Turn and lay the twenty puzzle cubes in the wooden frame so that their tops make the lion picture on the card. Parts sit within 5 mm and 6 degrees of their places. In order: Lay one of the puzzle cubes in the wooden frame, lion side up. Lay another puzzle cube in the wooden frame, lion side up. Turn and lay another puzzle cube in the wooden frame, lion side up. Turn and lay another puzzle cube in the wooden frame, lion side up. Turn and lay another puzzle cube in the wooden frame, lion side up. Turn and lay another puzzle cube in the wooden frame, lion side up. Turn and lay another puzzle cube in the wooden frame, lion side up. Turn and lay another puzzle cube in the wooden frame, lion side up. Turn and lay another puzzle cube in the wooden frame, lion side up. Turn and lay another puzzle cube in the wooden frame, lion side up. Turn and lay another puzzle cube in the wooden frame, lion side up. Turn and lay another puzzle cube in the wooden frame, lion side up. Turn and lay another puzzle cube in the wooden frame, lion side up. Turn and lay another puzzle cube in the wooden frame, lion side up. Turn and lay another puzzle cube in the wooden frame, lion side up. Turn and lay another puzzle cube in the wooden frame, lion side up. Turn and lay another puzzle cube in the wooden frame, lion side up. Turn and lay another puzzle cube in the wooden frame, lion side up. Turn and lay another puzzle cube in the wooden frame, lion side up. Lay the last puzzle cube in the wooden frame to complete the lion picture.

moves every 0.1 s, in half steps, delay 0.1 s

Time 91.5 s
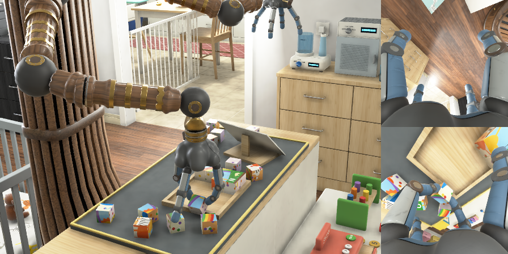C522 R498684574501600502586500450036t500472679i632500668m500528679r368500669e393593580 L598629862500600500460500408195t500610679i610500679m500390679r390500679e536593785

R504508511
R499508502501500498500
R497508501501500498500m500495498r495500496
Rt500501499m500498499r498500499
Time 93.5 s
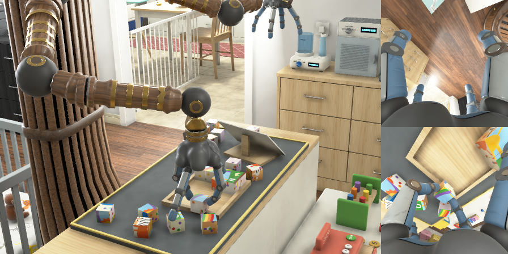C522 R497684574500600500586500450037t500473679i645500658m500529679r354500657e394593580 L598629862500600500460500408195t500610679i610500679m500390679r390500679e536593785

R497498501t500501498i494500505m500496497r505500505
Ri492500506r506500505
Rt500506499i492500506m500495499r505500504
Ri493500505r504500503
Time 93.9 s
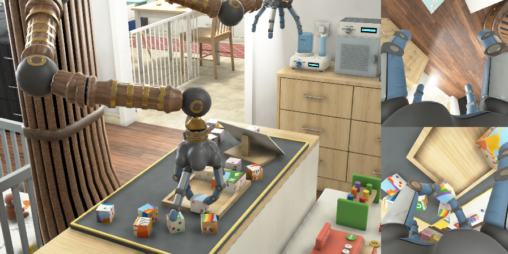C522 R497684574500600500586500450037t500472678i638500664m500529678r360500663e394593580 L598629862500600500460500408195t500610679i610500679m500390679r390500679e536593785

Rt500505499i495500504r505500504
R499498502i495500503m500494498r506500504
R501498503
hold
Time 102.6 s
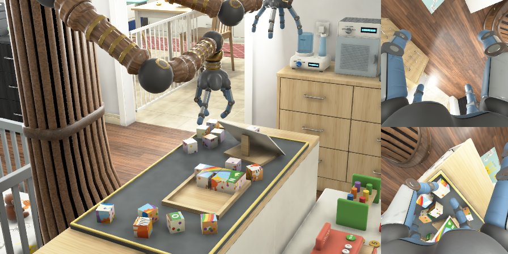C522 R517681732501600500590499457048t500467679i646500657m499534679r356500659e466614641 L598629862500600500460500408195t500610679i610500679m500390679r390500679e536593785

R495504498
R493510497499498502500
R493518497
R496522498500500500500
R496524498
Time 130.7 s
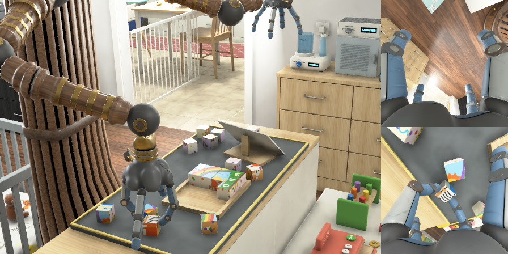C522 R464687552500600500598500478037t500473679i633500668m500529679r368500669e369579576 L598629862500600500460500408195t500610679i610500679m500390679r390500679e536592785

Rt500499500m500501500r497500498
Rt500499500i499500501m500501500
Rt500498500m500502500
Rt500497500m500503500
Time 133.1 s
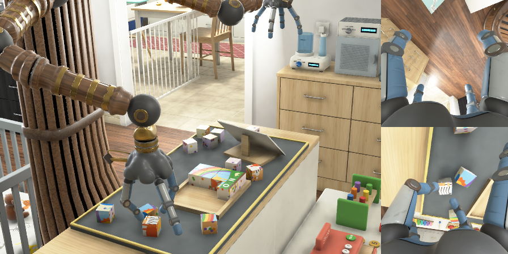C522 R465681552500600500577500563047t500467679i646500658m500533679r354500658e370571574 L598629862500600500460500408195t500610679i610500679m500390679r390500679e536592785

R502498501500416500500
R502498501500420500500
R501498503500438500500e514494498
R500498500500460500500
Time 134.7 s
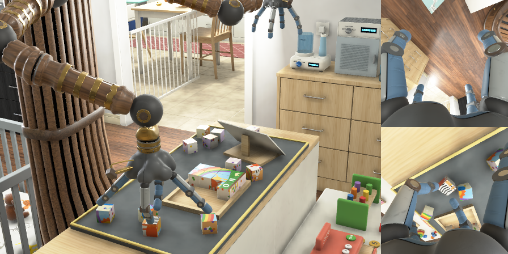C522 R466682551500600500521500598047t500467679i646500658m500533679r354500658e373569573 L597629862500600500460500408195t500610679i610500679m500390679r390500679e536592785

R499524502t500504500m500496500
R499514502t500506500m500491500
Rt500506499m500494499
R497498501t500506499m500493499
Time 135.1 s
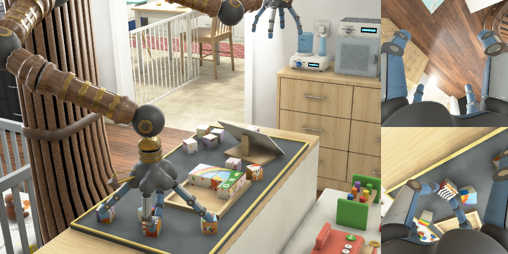C522 R467688552500600500521500598038t500471679i646500658m500529680r354500658e374573574 L598629862500600500460500408195t500610679i610500679m500390679r390500679e536592785

Rt500503499m500496498
Rt500504498i497500503m500493497r504500503
Ri495500504r506500505
Ri494500505m500494497r508500506
R498490504i495500504r508500506
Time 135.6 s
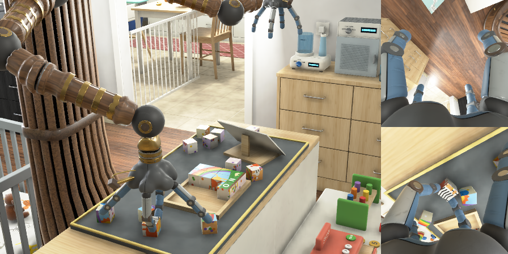C522 R467688552500600500521500598036t500472679i642500661m500528679r358500661e374573574 L598629862500600500460500408195t500610679i610500679m500390679r390500679e536592785

R498484504500502500500i494500505r508500506e508490497
R505486504500514500500e510492498
R514494508500530500500e515504500
R525498513500552500500i500500499r502500501e526510501
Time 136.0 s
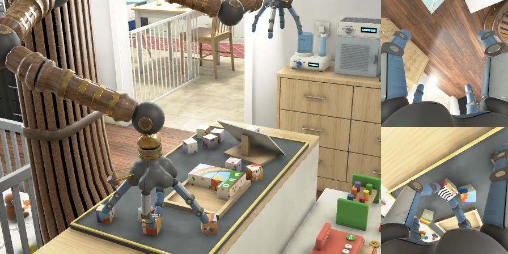C522 R467686552500600500526500597036t500472679i637500665m500528679r366500667e374572574 L597629862500600500460500408195t500610679i610500679m500390679r390500679e536592785

R534498517500572500500e537518501
R538498522502582501500i501500499e540524503
R538496522502586501500i496500503e538522504
R538496522500586500500e538520504
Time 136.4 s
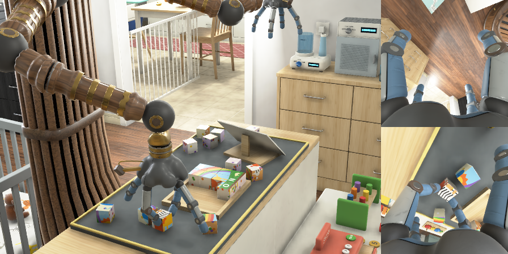C522 R475686556499600501575500566036t500472679i636500665m500528679r368500668e381576574 L598629862500600500460500408195t500610679i610500679m500390679r390500679e536592785

R538498522500586500500e537522506
R538498522502586501500e539524506
R538498522502586501500e536522507
R537498521501584498500e534522507
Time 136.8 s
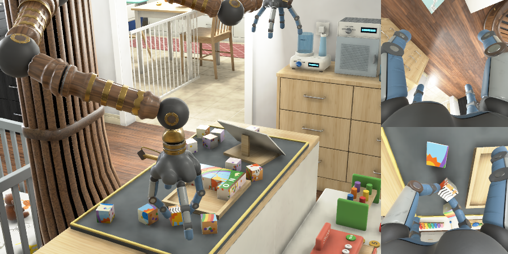C522 R483686560500600502599500514036t500472679i632500669m500528679r368500668e386579575 L598629862500600500460500408195t500610679i610500679m500390679r390500679e536592785

R534498517501578498500e530520507
R526498516501560498500e524518506
R518498515500538500500e522512505
R513498515500518500500e520508505
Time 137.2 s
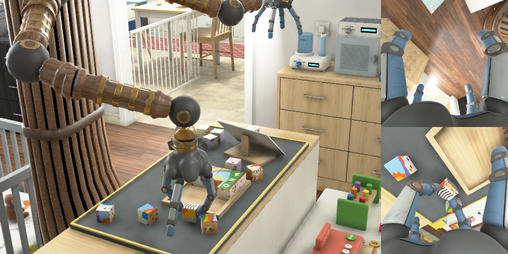C522 R491686564501600503589500455036t500472679i632500669m500528679r368500668e392583576 L598629862500600500460500408195t500610679i610500679m500390679r390500679e536592785

R512496521501506498500e516504503
R512490527
R512484527
R515484531
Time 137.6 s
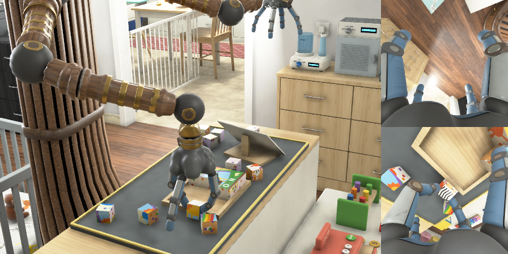C522 R494685568502600503587500450036t500472679i632500669m500528679r368500668e393583577 L598629862500600500460500408195t500610679i610500679m500390679r390500679e536592785

R518490534
R518500534
R515508531
R509508519
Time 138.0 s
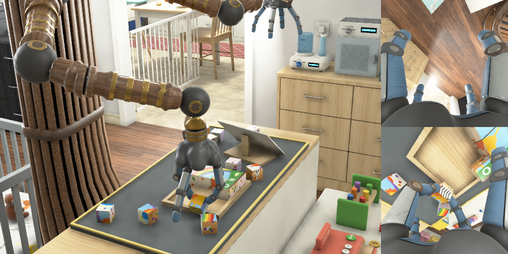C522 R498684575502600503587500450036t500472679i632500669m500528679r368500668e397584577 L598629862500600500460500408195t500610679i610500679m500390679r390500679e536592785

R502508510
R498508504
R497508501501502498500t500503499m500496499
Rt500501500m500499500
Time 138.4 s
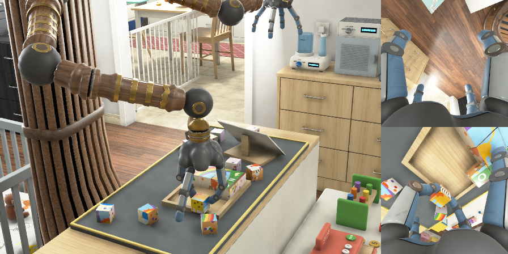C522 R500686577502600503587500450036t500472679i632500669m500528679r368500668e397586578 L598629862500600500460500408195t500610679i610500679m500390679r390500679e536592785

Rt500499500m500501500
Rt500498500
Rt500498500m500502500
Rt500497500m500503500
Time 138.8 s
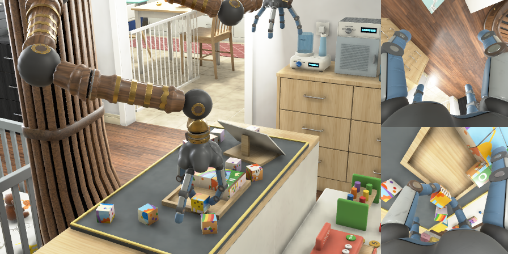C522 R499686577503600503586499449039t500470679i632500669m500529679r368500668e397586578 L598629862500600500460500408195t500610679i610500679m500390679r390500679e536592785

Rt500496500i503500498m500504500r497500498
Ri508500494r492500494
Ri511500492r489500492
Ri510500492r490500493
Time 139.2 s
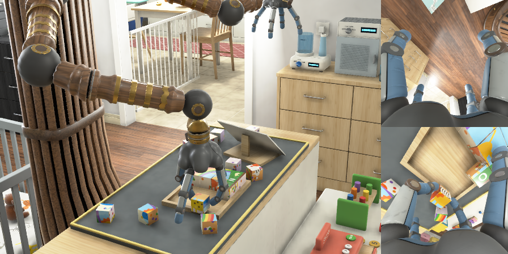C522 R499686577503600503586499450046t500467679i634500667m500532679r366500666e397586578 L598629862500600500460500408195t500610679i610500679m500390679r390500679e536592785

Rt500500499i507500494r493500495
R495496496499500502500r497500497e512492499
R493492492497500503500i505500496r499500499
R493486490r499500499
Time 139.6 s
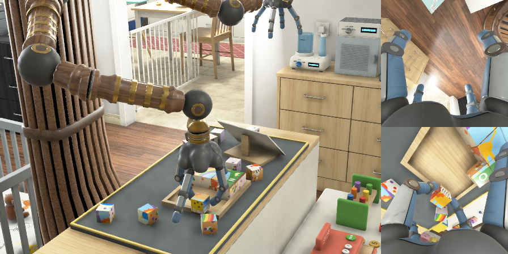C522 R499686576502600502586500449047t500466679i642500661m500533679r356500660e397584577 L598629862500600500460500408195t500610679i610500679m500390679r390500679e536592785

R492486490497500503500t500502500i503500497m500496499
R493490492t500508500i501500499m500490499
R496496498497500501500t500511500m500494499
R498498499t500507500m500495500
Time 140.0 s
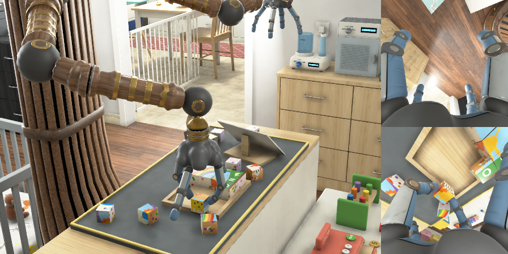C522 R498684574500600500586500449041t500469679i646500658m500530679r356500660e397583577 L598629862500600500460500408195t500610679i610500679m500390679r390500679e536592785

Rt500500499i499500501m500497498
Rt500500498i495500504m500494497r501500501
Ri493500506m500493497r503500503
R497494501t500505498i493500506m500493498r504500503
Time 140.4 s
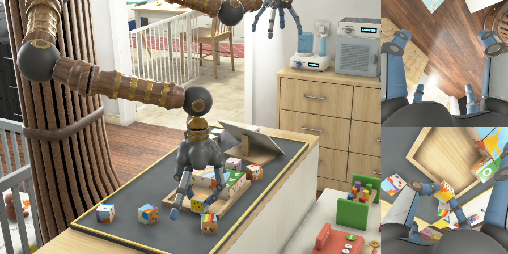C522 R498684574500600500586500449037t500471679i643500660m500527679r357500660e397583577 L598629862500600500460500408195t500610679i610500679m500390679r390500679e536592785

R497476501i492500506r504500503
R499456502501496498500
R500446509499486497500r505500504e497470492
R501450518496470494500i497500502r505500504e495468491
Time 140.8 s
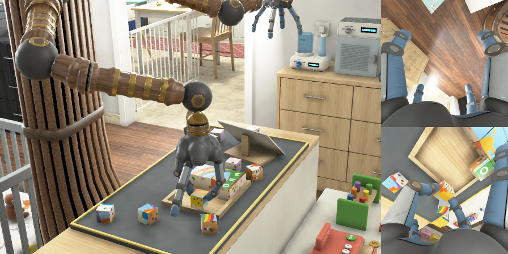C522 R498678574501600500588499452036t500472679i635500667m500527679r361500664e395579575 L598629862500600500460500408195t500610679i610500679m500390679r390500679e536592785

R505468528497446488500e485480493
R506490536497426483500e479496497
R509498539498416479500i498500501r500500499e474504499
R509500539501414478500e478502499
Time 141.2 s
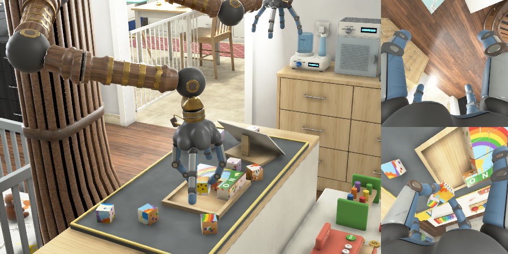C522 R500673581511599499599489495036t500472679i633500668m500527679r366500667e390576574 L598629862500600500460500408195t500610679i610500679m500390679r390500679e536592785

R510500537505418480500r501500500e486494498
R509498535508424482500r502500501e496502500
R508500532511428485500e505518504
R510502531513430486500e515526507
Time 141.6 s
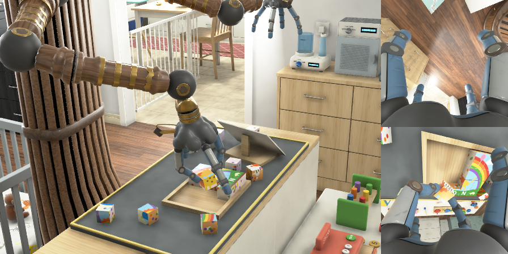C522 R503673589522597514581475552036t500472679i631500669m500527679r367500667e387576574 L598629862500600500460500408195t500610679i610500679m500390679r390500679e536592785

R511504529512434488500
R508504521509448491500
R504504515507466494500
hold
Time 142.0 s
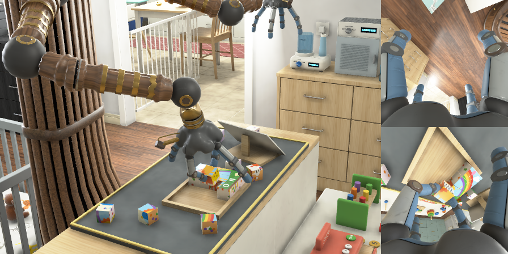C522 R505674595519593530549464579036t500472679i631500669m500527679r368500668e390581576 L598629862500600500460500408195t500610679i610500679m500390679r390500679e536592785

R498498504
R497496501500500500500
hold
hold
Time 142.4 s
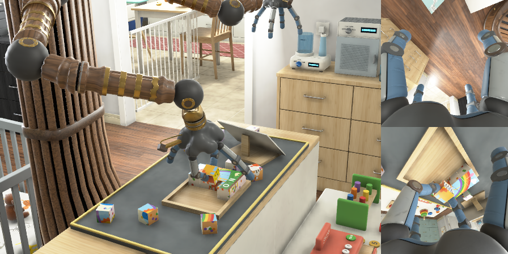C522 R505674595518593532546463581036t500472679i631500669m500527679r368500668e390581576 L597629862500600500460500408195t500610679i610500679m500390679r390500679e536592785

R499500502
hold
hold
hold
R496508500502500496500
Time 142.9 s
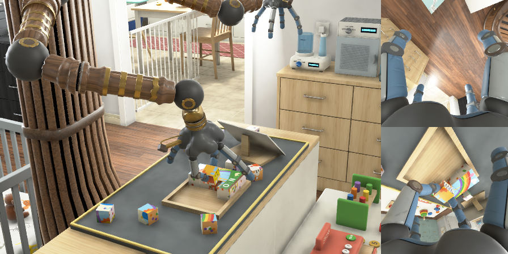C522 R505674595518593532546463581036t500472679i631500669m500527679r368500668e391581576 L598629862500600500460500408195t500610679i610500679m500390679r390500679e536592785

R495520502504502495500
R495532502e506522507
R497536501
R504534502
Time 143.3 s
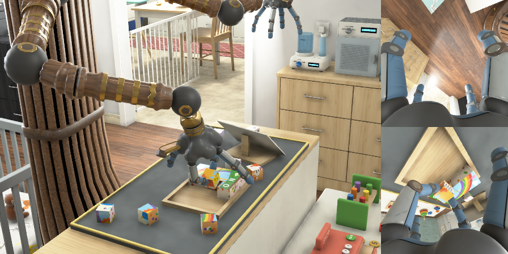C522 R505679595520592534546461580036t500472679i631500669m500527679r368500668e390586577 L597629862500600500460500408195t500610679i610500679m500390679r390500679e536592785

R508526501
R506516501
R503508499t500503499m500495498
R500502500t500501500m500498500
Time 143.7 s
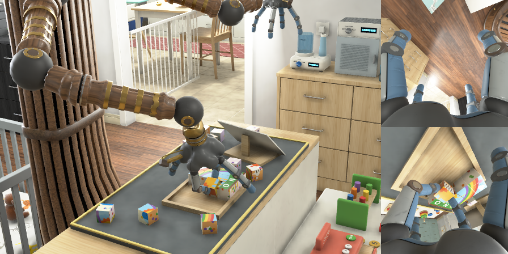C522 R506685595520592534546461579036t500472679i631500669m500527679r368500668e392589578 L598629862500600500460500408195t500610679i610500679m500390679r390500679e536592785

Rt500499500m500501500
R499498502t500499500m500501500
R500498504t500498499m500502499
R503498508t500498500m500503500
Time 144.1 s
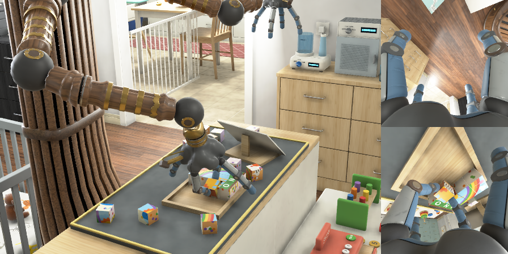C522 R506685595520592533546461580039t500470679i631500669m500529680r368500668e392589578 L598629862500600500460500408195t500610679i610500679m500390679r390500679e536592785

R505498513t500496500i503500498m500505500r497500498
R506498516t500498500i508500494m500504500r492500495
R505498513i511500492r490500493
R504498511i510500493r491500493
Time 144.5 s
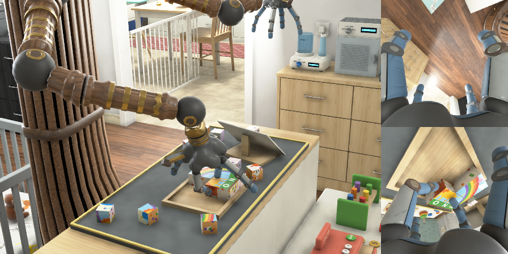C522 R508685598520592533546461580047t500467679i636500665m500533679r363500665e393589579 L598629862500600500460500408195t500610679i610500679m500390679r390500679e536592785

R501498507i507500495r494500495
Ri504500497r496500496
Rr497500498
Ri501500499
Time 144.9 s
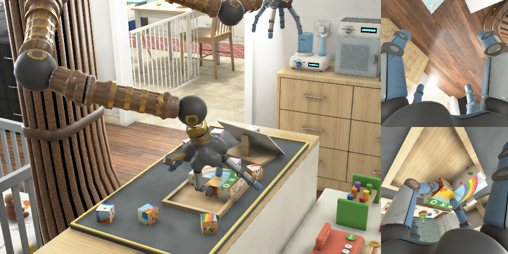C522 R508685599520592533546461580047t500467679i645500658m500534679r354500657e394589579 L598629862500600500460500408195t500610679i610500679m500390679r390500679e536592785

R499498502
hold
R498498499e509494500
R495494496i502500498
R496474498
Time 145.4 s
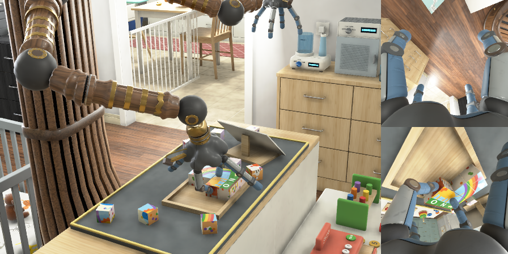C522 R508685598520592533546461580047t500467679i644500659m500534679r354500658e394588578 L598629862500600500460500408195t500610679i610500679m500390679r390500679e536592785

R494456499
R480460495497508501500i503500497
R461478489495516502500
R433490479493530506500e439476490
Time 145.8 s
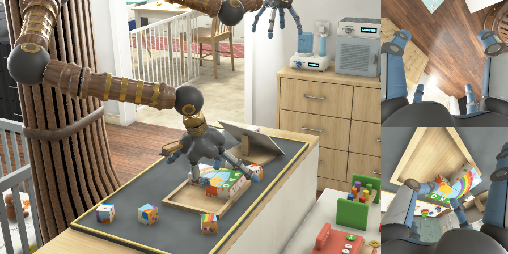C522 R504678597522593530551463577047t500467679i644500660m500534679r354500658e388584576 L598629862500600500460500408195t500610679i610500679m500390679r390500679e536592785

R408496470491542509500e418470492
R394498463491546511500e414470496
R391498464491546511500
R393498465492548514500
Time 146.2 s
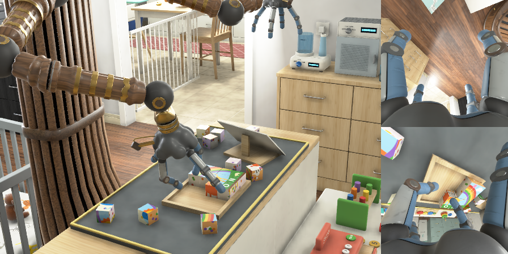C522 R483677589523596515577473558047t500467679i644500660m500534679r354500658e367577576 L597629862500600500460500408195t500610679i610500679m500390679r390500679e536592785

R396500464493548515500
R396500462494548517500e434478510
R394498463494548517500e442476511
R395498461497548516500e443478514
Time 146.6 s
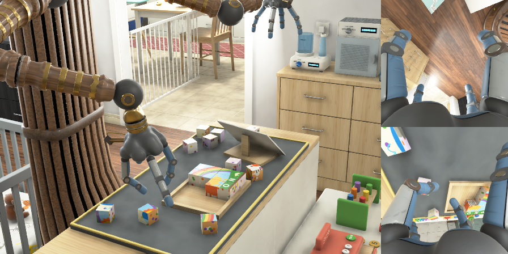C522 R459677580515599504595484525047t500467679i644500660m500534679r354500658e350572579 L598629862500600500460500408195t500610679i610500679m500390679r390500679e537592785

R396500462499548517500
R398506463499548517500
R405510464500544515500
R427514472501532513500
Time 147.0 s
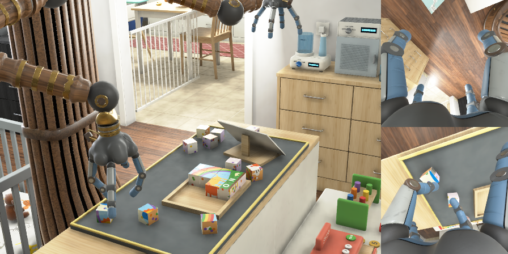C522 R437679572505600500599495490047t500467679i644500660m500534679r354500658e337570584 L597629862500600500460500408195t500610679i610500679m500390679r390500679e536592785

R451512482502522510500
R477506492
R494500499499502502500
hold
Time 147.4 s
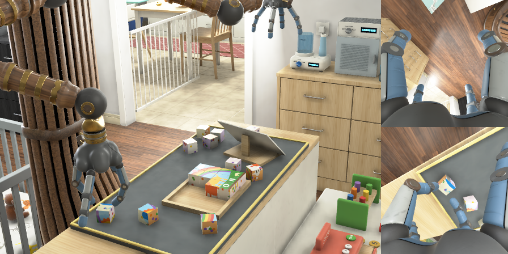C522 R430681569501600500598499480047t500467679i644500660m500534679r354500658e334571585 L598629862500600500460500408195t500610679i610500679m500390679r390500679e536592785

R499498502
hold
hold
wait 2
R500514500e513506495
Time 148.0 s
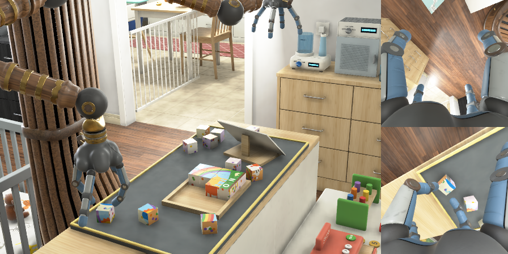C522 R430681569500600500598500480047t500467679i644500660m500534679r354500658e334570585 L597629862500600500460500408195t500610679i610500679m500390679r390500679e536592785

R500530500500502500500e518516495
R499532502
R499526502t500503500i502500498m500496499
R499514502500500500500t500508500m500490499
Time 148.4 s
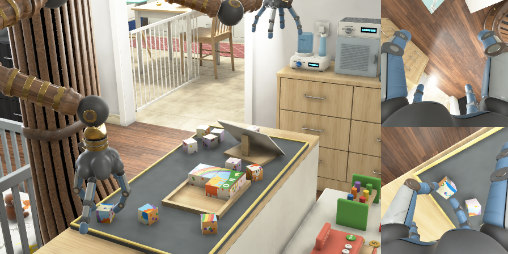C522 R431687569500600500598500479046t500468679i644500660m500533679r354500658e336574585 L598629861500600500460500408195t500610679i610500679m500390679r390500679e537592785

Rt500502500m500497499
R497498501t500503499i500500499m500495498r503500502
Rt500502498i498500501m500496498r505500504
Rt500504498i498500502m500494498r507500506
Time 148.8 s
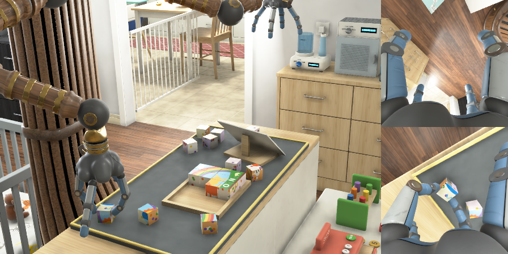C522 R431688569500600500598500479038t500471679i639500663m500528678r357500660e336574585 L597629862500600500460500408195t500610679i610500679m500390679r390500679e537592785

Rt500504499i499500500r508500506
R498496504r508500506
R498480504i501500499
R501458503r504500503
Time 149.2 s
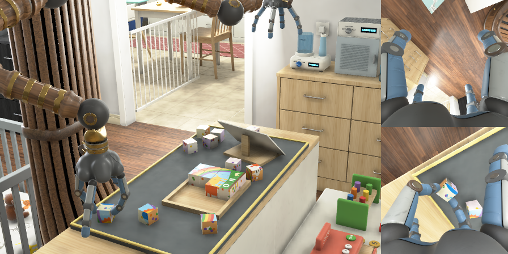C522 R430688569500600500598500479037t500472679i634500667m500528678r365500666e336574585 L598629862500600500460500408195t500610679i610500679m500390679r390500679e537592785

R515436505500504500500
R533422508500508500500e523462482
R561416510502514501500e550464472
R587418517502518501500e572474467
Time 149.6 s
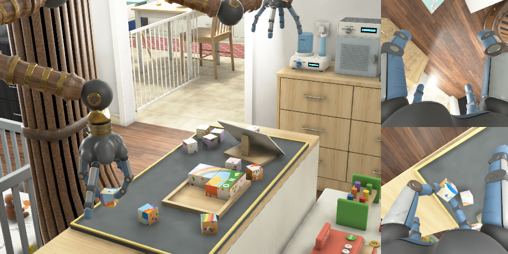C522 R438671570500600500596500473037t500472679i634500667m500528678r368500668e340566582 L597629862500600500460500408195t500610679i610500679m500390679r390500679e536592785

R599432518502520501500e585486466
R599452518501522498500e590494470
R597488519501522498500
R590524519501520498500
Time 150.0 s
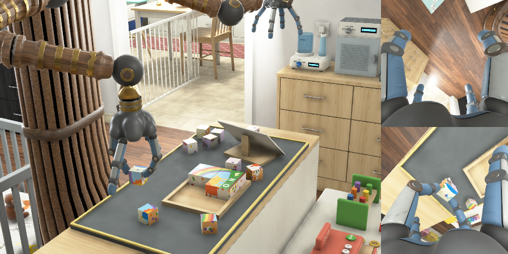C522 R460661574500600501590500457036t500472679i634500667m500528678r368500668e358565575 L598629862500600500460500409195t500610679i610500679m500390679r390500679e537592785

R568556515501514498500
R542572508501508498500
R520578505501504498500e537548506
R504576502e524538506
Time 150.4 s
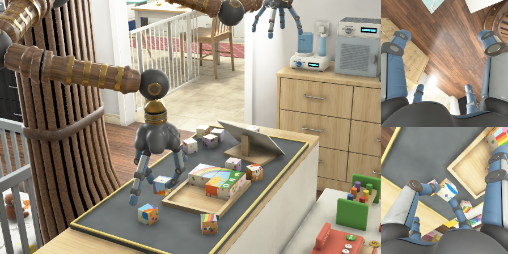C522 R472676576500600503587501450036t500472679i634500667m500528678r368500668e370575575 L598629862500600500460500408195t500610679i610500679m500390679r390500679e536592785

R495562502498500499500e512536508
R497544503e510530507
R503522512
R509504519
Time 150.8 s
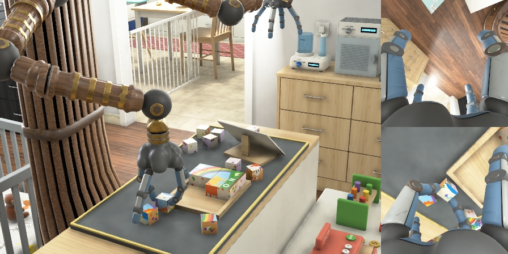C522 R472686577500600502587501450036t500472679i634500667m500528678r368500668e372581576 L597629862500600500460500408195t500610679i610500679m500390679r390500679e536592785

R513490525
R514482528
R515484531
R516492533
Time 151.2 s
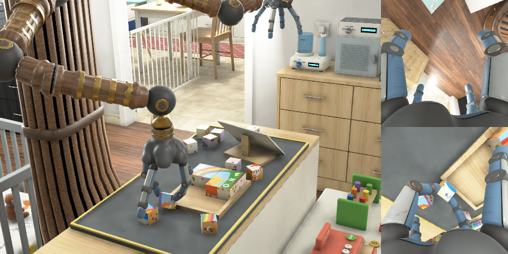C522 R475684583501600502587500450036t500472679i634500667m500528678r368500668e375581576 L598629862500600500460500408195t500610679i610500679m500390679r390500679e536592785

R516500533e527504499
R515506531
R509508519
R504508511
